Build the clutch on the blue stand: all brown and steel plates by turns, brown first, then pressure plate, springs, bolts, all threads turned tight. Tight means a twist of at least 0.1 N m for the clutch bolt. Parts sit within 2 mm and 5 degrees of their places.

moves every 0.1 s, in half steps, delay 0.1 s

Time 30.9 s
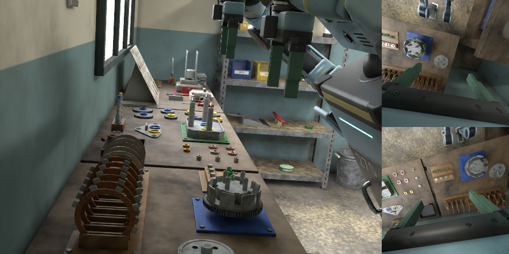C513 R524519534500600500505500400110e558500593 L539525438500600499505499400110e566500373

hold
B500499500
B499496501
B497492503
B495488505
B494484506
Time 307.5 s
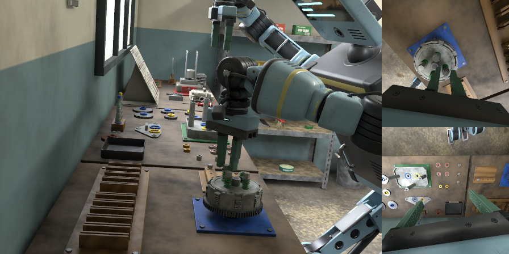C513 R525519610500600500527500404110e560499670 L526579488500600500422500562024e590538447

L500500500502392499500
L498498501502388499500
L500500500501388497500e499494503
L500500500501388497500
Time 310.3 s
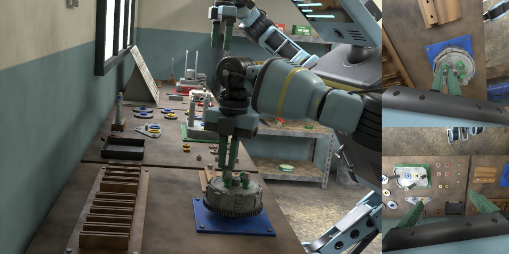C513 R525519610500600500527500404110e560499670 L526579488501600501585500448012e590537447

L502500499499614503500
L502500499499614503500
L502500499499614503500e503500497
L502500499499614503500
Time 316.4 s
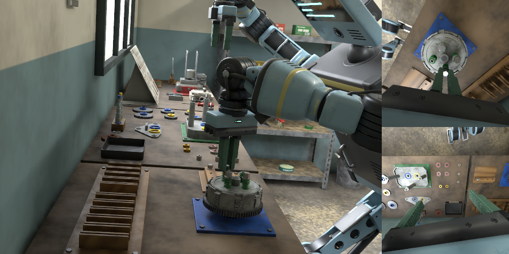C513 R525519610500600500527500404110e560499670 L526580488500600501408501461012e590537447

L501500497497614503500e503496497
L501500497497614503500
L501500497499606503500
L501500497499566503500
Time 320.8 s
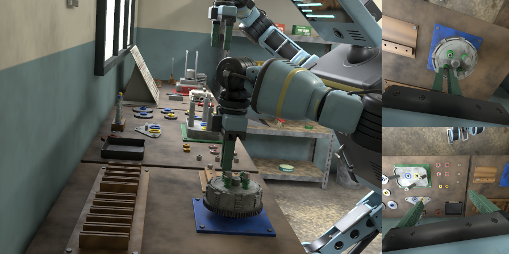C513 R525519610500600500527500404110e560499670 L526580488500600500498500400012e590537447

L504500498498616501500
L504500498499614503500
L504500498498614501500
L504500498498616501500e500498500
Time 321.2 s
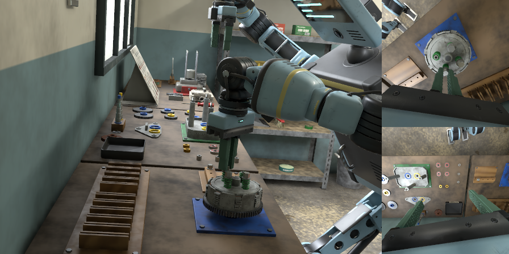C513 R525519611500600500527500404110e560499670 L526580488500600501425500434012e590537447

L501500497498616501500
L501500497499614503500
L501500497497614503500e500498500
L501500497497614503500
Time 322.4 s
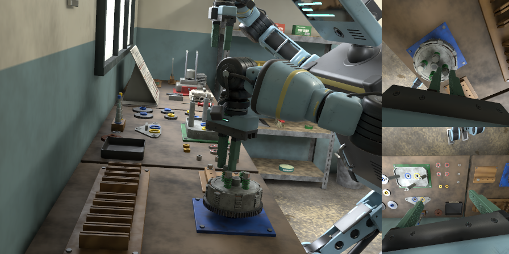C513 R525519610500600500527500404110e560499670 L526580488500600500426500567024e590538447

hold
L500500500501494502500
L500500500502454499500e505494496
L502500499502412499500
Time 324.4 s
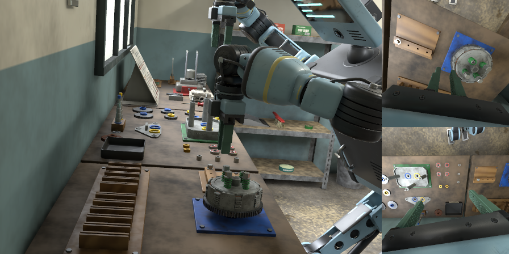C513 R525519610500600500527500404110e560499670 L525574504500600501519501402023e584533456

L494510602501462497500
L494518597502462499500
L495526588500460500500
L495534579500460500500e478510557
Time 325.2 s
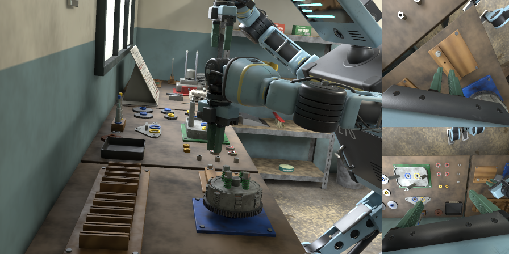C513 R525519610500600500527500404110e560499670 L522587543500600500572500431016e571537482

L497546537500460500500
L498530523500464500500
L499514512500478500500
L500506504
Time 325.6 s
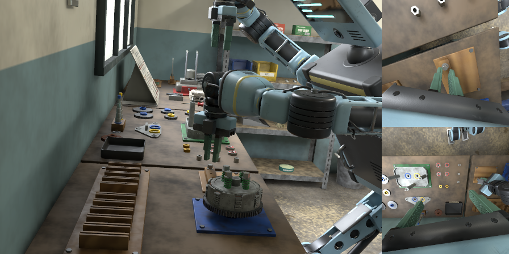C513 R525519610500600500527500404110e560499670 L521596550500600500588500453016e569543489

hold
hold
L500500500
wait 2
L500512500
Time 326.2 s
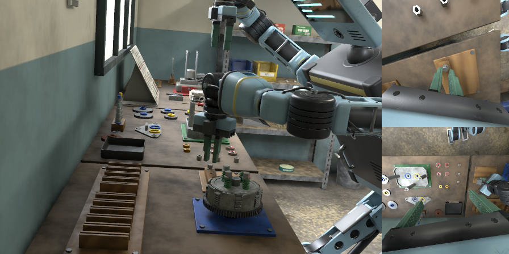C513 R525519610500600500527500404110e560499670 L521596550500600500589500454016e569543490

L500524500
L500526500
L500520500
L500514500
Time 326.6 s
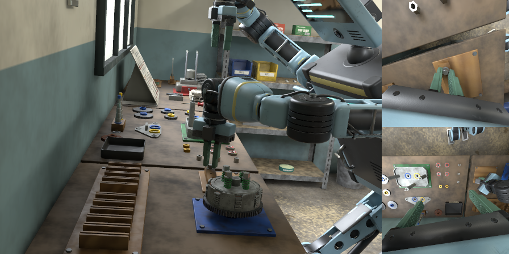C513 R525519610500600500527500404110e560499670 L521600550500600500589500454016e569545490

L500508500
hold
L500504500500500500484
hold
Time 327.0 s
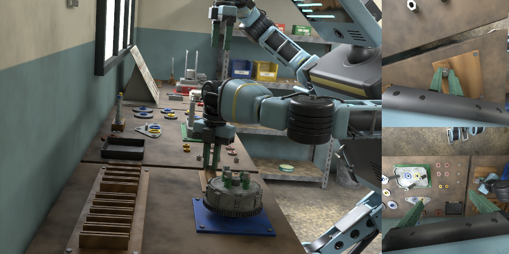C513 R525519610500600500527500404110e560499670 L521601550500600500589500454016e569546490

hold
hold
L500502500500496500500
L500486500500486500500e501486497
L501464497500476500500e500476496
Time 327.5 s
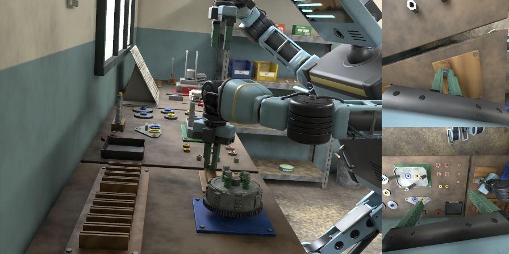C513 R525519610500600500527500404110e560499670 L522601550500600500589500455012e569546490

L503434483500470500500e501464484
L507416468502470499500e505458469
L513414448502470499500e512456450
L516424431500468500500
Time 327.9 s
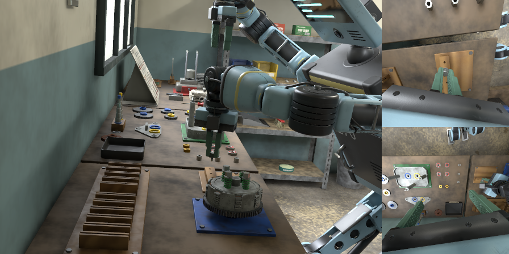C513 R525519611500600500527500404110e560499670 L522589547500600500596500474012e570539486

L520442416499468498500
L521456407499470498500
L523472401499470498500
L524482399499470498500e544490418
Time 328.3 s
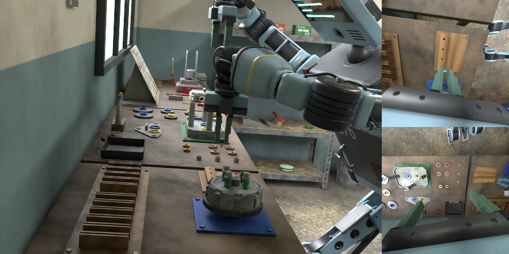C513 R525519610500600500527500404110e560499670 L526576530500600500600500497012e575534471

L523490397500470500500
L523496397500468500500
L524500399499468498500
L522500404499470498500
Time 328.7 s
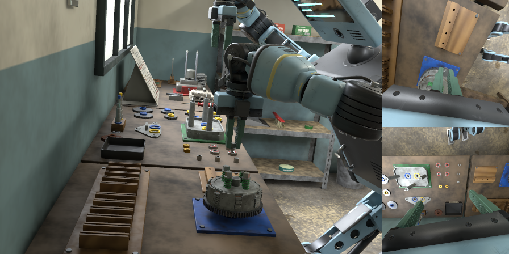C513 R525519610500600500527500404110e560499670 L532573508499600500598501520012e585533454

L518500419500470500500
L513504439500470500500
L508512465500470500500e523498478
L502518486499472498500e509502491
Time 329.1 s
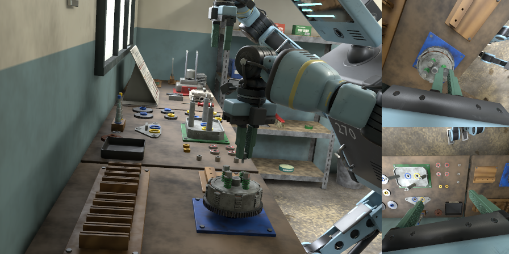C513 R525519610500600500527500404110e560499670 L536573490500600500591500542012e595535443

L500514496500482500500
L500508500
L500502500500498500500
hold
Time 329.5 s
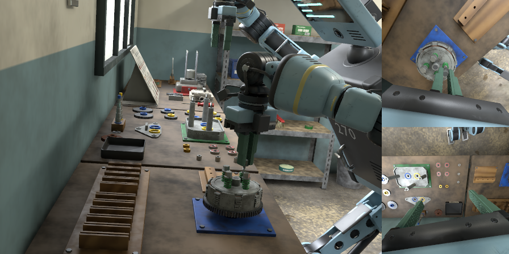C513 R525519610500600500527500404110e560499670 L536576488500600500584500554012e596535442

hold
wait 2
L498502501
L499506503
L499506503
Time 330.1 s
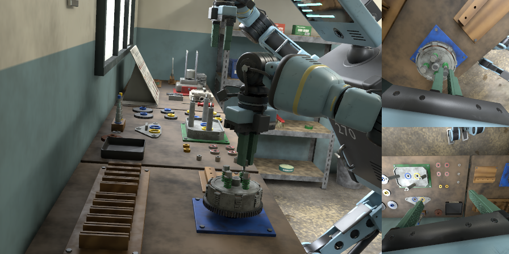C513 R525519610500600500527500404110e560499670 L536576488500600500584500554012e596535442

L500506500
L500508500
L500510500
L500508500
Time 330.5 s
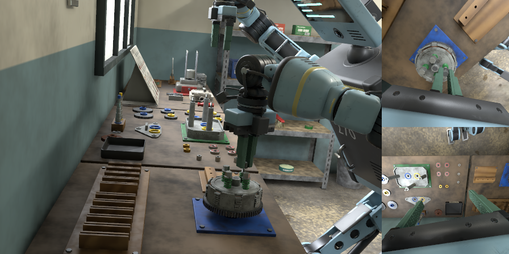C513 R525519610500600500527500404110e560499670 L536578488500600500584500554012e596536442

hold
hold
hold
L500504500
L500508500500508500500
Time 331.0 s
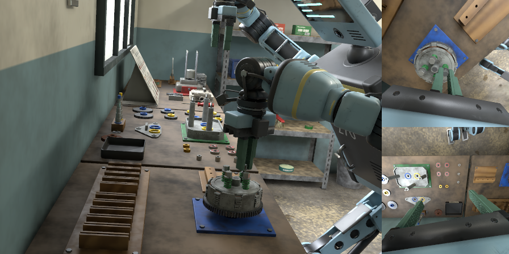C513 R525519610500600500527500404110e560499670 L536579488500600500584500554012e596537442

L500506500500546500500
L500506500500586500500
L500506500501606502500e500498500
L500506500499610503500
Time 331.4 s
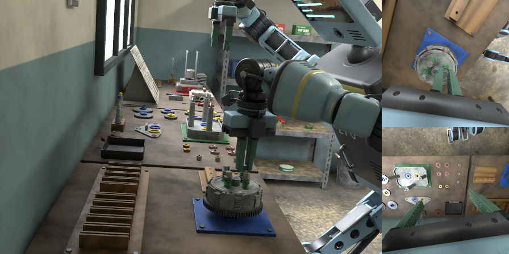C513 R525519610500600500527500404110e560499670 L536579488500600500597500525012e596538442

L500506500499612503500
L500506500499612503500
L500504500499612503500e498504501
L500504500499612503500
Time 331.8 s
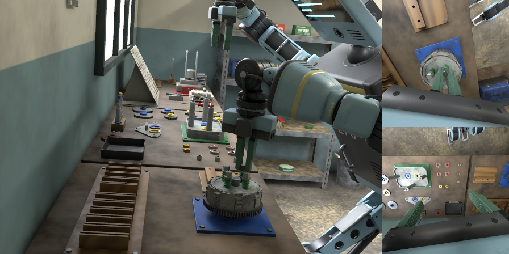C513 R525519610500600500527500404110e560499670 L536579488500600501585500447012e596538442

L500504500499612503500
L500504500499612503500e500500500
L500504500499612503500
L500504500499610503500
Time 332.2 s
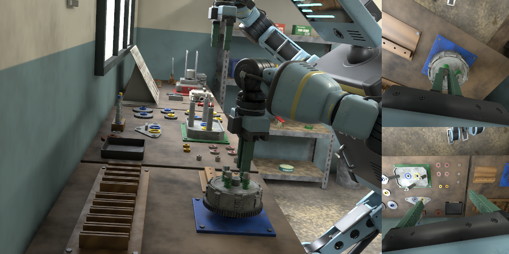C513 R525519610500600500527500404110e560499670 L536579488500600500520500402012e596538442

L500504500499610503500e500502500
L500504500499612503500
L500504500499612503500
L500504500498612501500e500500500
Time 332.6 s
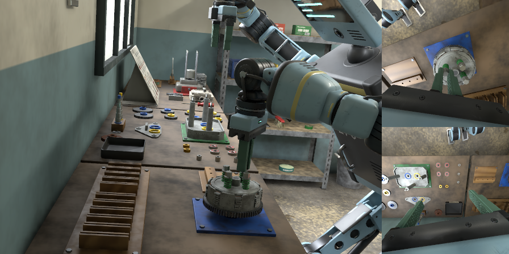C513 R525519610500600500527500404110e560499670 L536579489500600500443500418012e596538442

L500504500498612501500
L500504500499612503500
L500504500499612503500e500502500
L500504500499610503500
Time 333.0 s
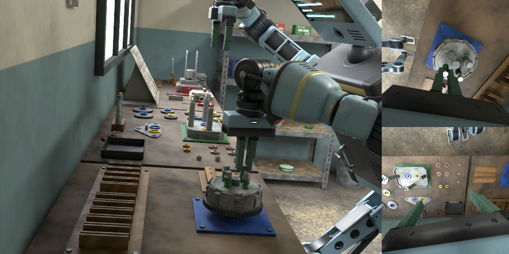C513 R525519610500600500527500404110e560499670 L536579489500600500401500485012e596539442

L500504500499610503500
L500504500499604503500e500500500
L500504500499568503500
hold
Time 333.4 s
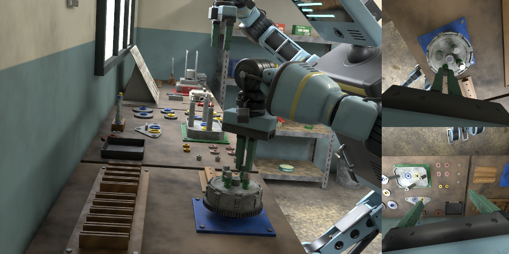C513 R525519610500600500527500404110e560499670 L536579489501600500420501560012e595539442

hold
hold
L500500500501498502512
L499496498500490500500
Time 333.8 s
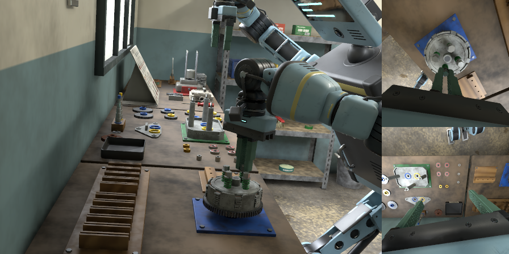C513 R525519610500600500527500404110e560499670 L536579489500600500427500568012e596539442

L499494498500452500500
L500496500500412500500
L500500500502392499500e500496500
L500500500502390499500
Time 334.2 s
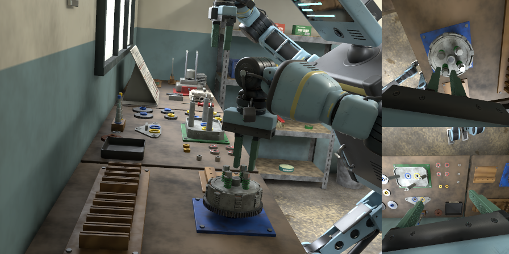C513 R525519610500600500527500404110e560499670 L536579488500600500405500531024e596539442

L500500500502388499500
L500500500501388497500
L500500500501388497500e500492500
L500500500501388497500
